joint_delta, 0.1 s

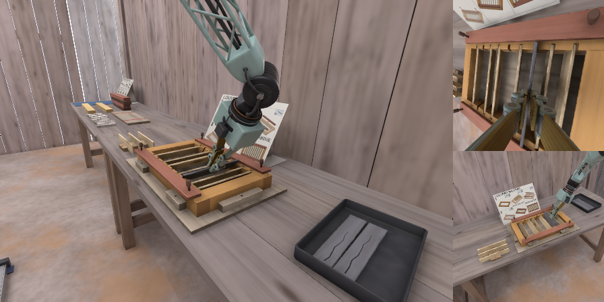R joints 11 60 80 43 56 -40, 939 17 75, 1 57 -82, 0 -82 -57, 6. Torso joints 195. Camera 526 -575 388, 58 74 -34, 79 -61 3

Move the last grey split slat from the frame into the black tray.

R511485491483524513494
